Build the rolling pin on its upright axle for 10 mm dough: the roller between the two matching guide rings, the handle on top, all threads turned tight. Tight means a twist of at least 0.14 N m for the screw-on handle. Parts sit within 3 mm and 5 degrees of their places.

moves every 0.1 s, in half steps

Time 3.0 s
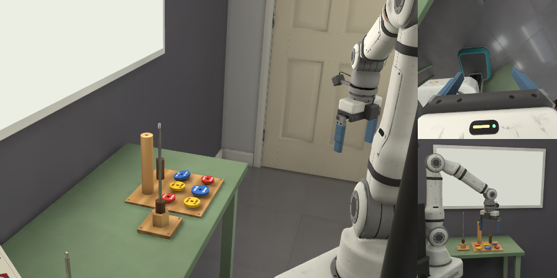C523 R599623529499600499582501557110e592520447

hold
B504500502
B514500506
B526500511
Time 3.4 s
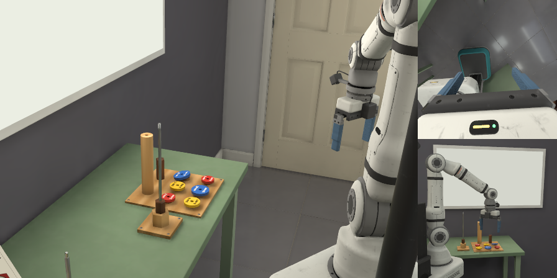C523 R597623532499600500582501557110e591520449

B533501517
B534500520
B528500518
B516501514
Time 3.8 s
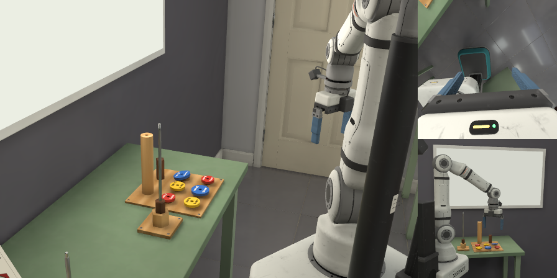C523 R586623543500600499580501560110e583520460

hold
hold
hold
hold
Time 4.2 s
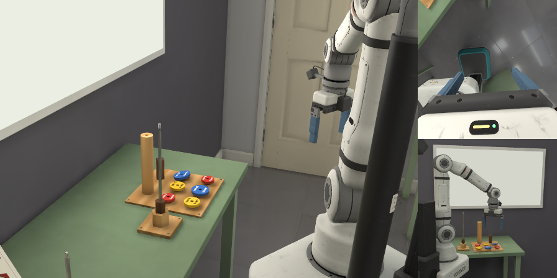C523 R586623543499600499580501560110e582520461

hold
hold
R491504505502498501461 B500500500
R480512515501496503500
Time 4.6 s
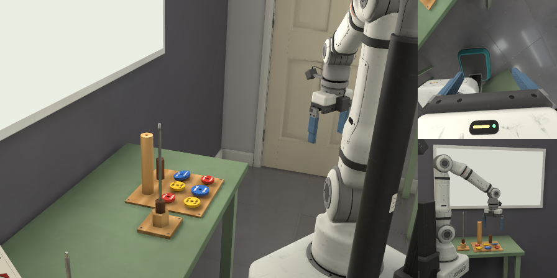C523 R584624544499600500579501561106e582520461

R460524527502490505500
R444534542503486508500
R430540548505482509500
R423544554505482509500
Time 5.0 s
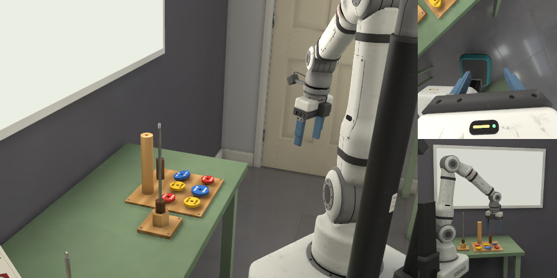C523 R574630551494600501573503568074e582521472

R419546556505482512500
R419546556505480512500
R419546556505480512500
R419546556505480512500
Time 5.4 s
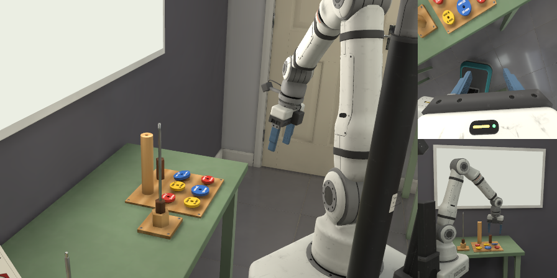C523 R554642564486599503561506579071e578524489

R419546556505480512500
R419546556505480512500
R419546556505480512500
R419546556506480510500
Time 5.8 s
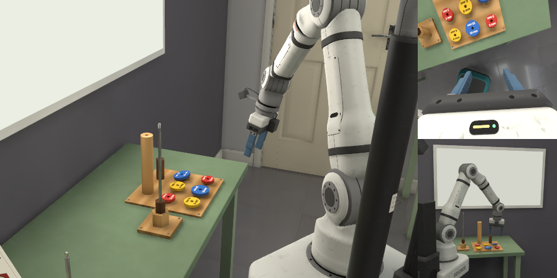C523 R537652576478597503548508587071e571531505

R419546556506482510500
R417546555505482512500
R419544556505480512500
R419544556505480512500
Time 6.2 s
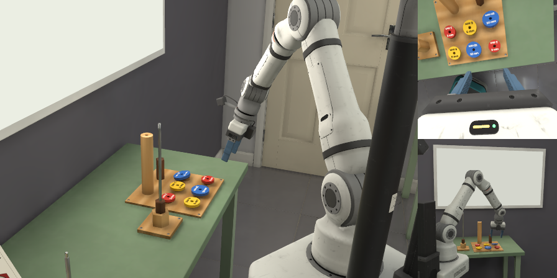C523 R520662587470595503535508593071e562541520

R419544556505480512500
R419546556505482512500
R419546556505482512500
R420544554505480512500
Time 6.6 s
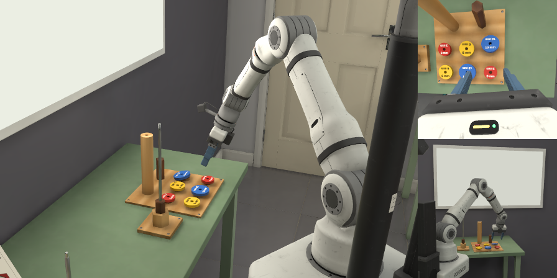C523 R502672599463593501521507598071e554554532

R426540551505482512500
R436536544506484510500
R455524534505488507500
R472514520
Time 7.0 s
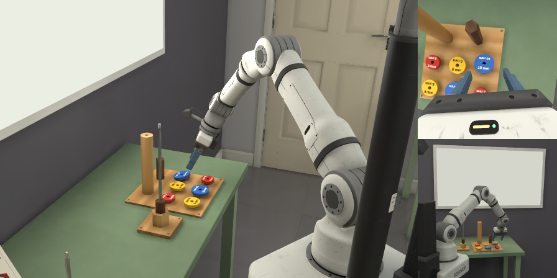C523 R491679606458591500511505599071e547567540

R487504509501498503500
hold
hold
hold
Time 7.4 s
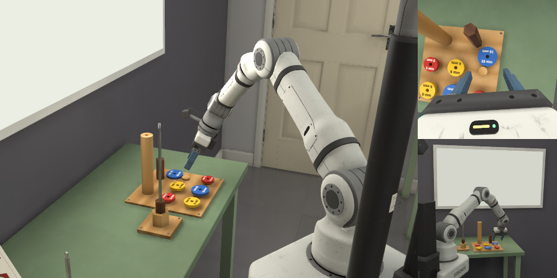C523 R489679608457590500510505599071e546569541

hold
hold
R495502502501500503500
R486504502503500508500
R472508502504500515500
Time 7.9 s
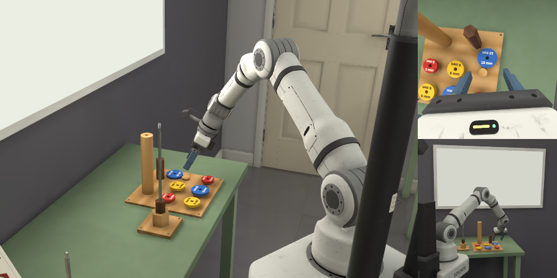C523 R488680608454589501510504599071e546570541

R461510503505500522500
R454512504505500527500
R455516505505500527500
R466522506506500521500
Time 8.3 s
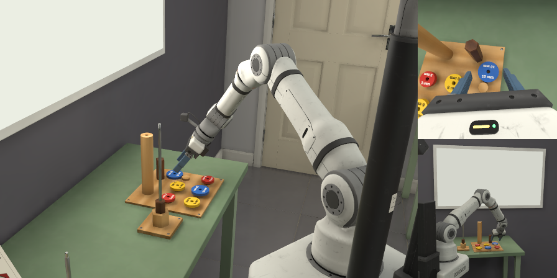C523 R480682608441581503509503600071e545574543

R480532504504500511500
R491532500502500505500
R498526499
R500512500
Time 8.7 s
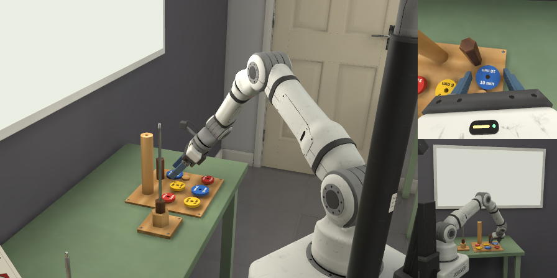C523 R476689609435576505509502600071e543579545

hold
hold
hold
R501500498500500500474
hold
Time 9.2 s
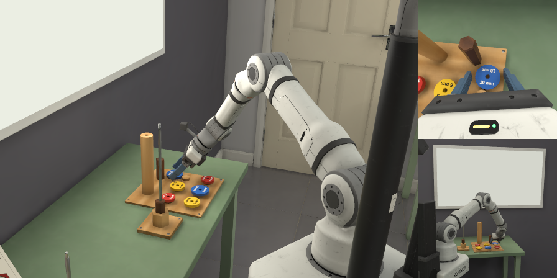C523 R476689609435576505509501600071e543580546

hold
hold
hold
hold
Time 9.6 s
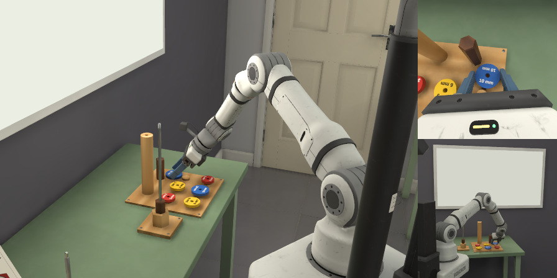C523 R476689609435576505509501600055e543580546

R500492500
R500482500
R503460495500498500500
R508436488500496500500
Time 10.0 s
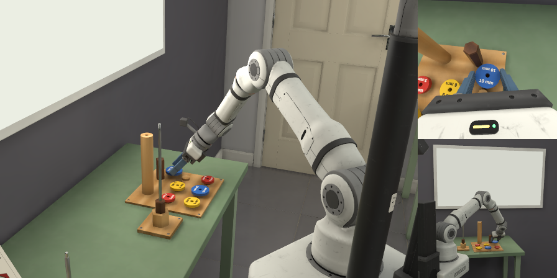C523 R476684608435576504508501600055e544577544

R513416478500494500500
R518408464500488500500
R517406455500486500500
R516406450500484500500
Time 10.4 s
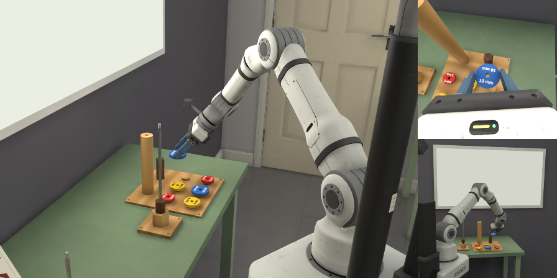C523 R480664601435576499500501600055e548562537

R514408444500484500500
R512410439500484500500
R507412435498484499500
R502414432499484497500
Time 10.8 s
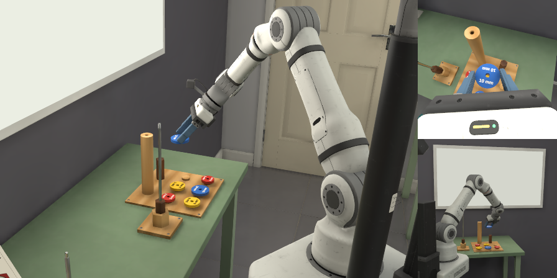C523 R482645588436576492489501599055e553548525

R497418428501484498500
R495422424500484500500
R492426420499484502500
R490430420500484500500
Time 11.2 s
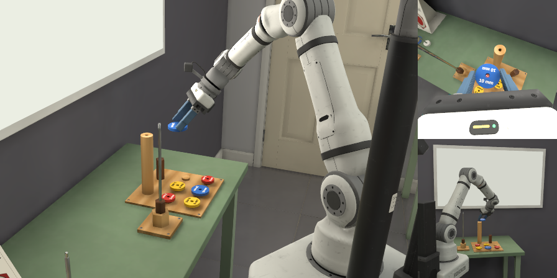C523 R481628571437576485477500597055e556537511

R486432415500484500500
R484434414500484500500
R480440413500486500500
R479444412500486500500
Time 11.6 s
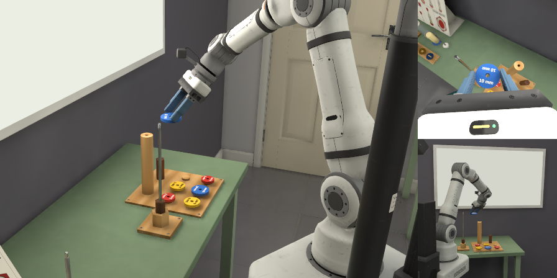C523 R477615553439577479467500594055e560529497

R478448413500486500500
R479454421500486500500
R482464436498490499500
R487474458500494500500
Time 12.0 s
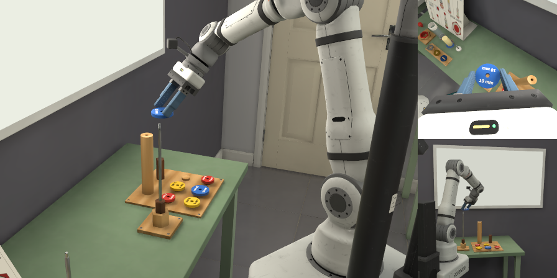C523 R473606537442577474459500591055e563525487

R493486479499496502500
hold
hold
R500500500
hold
